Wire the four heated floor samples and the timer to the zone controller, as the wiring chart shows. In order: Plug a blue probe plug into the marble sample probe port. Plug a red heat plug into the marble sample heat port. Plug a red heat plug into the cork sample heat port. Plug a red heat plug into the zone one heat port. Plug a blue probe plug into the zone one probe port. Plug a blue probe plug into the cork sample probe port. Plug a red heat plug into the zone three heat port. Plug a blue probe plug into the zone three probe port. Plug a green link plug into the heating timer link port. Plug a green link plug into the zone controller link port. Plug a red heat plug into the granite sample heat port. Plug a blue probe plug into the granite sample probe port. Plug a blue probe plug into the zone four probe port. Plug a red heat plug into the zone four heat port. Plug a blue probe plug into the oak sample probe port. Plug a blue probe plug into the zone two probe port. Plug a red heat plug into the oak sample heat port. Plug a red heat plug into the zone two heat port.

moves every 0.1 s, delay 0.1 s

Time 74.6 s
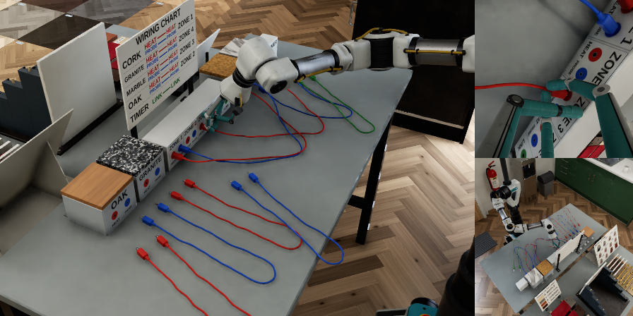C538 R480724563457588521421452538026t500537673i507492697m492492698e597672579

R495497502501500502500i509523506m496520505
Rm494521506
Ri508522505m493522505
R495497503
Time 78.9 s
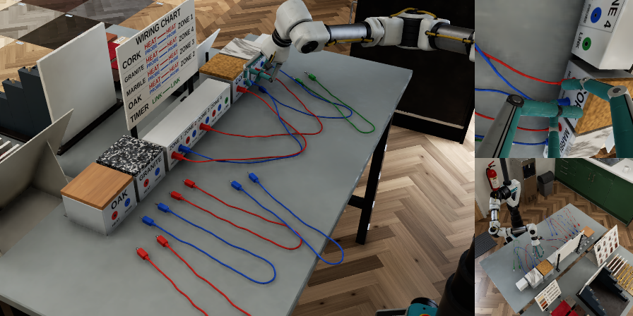C538 R517715612470589535442454568038t500537673i517510700m483510700e628668604

R521505532500508499500
R514503523500506500500
R508501513
hold
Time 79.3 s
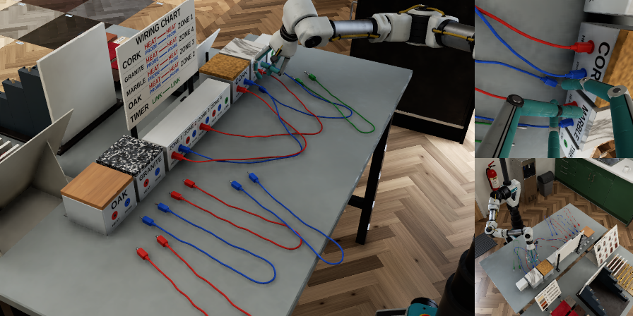C538 R523717623474589537448455573038t500537673i517510700m483510700e632667606

hold
hold
R503505498
R504511498
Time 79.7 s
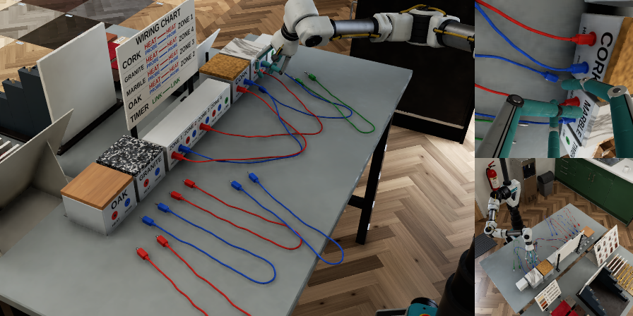C538 R524717625474589537449454573038t500537673i517510700m483510700e633668607

R505520499
R503525499
R501527498
R499525497
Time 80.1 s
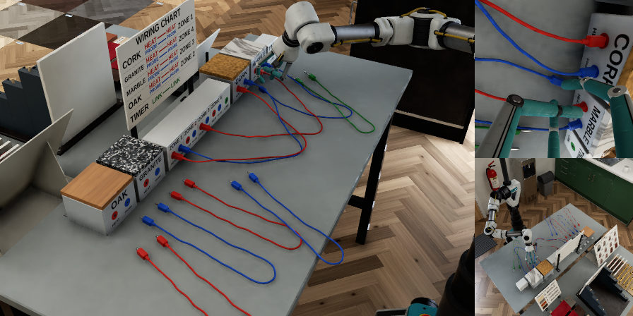C538 R525725625474589537449454573038t500537673i517510700m483510700e635671606

R498520498
R498515499
R499510499
R499506499
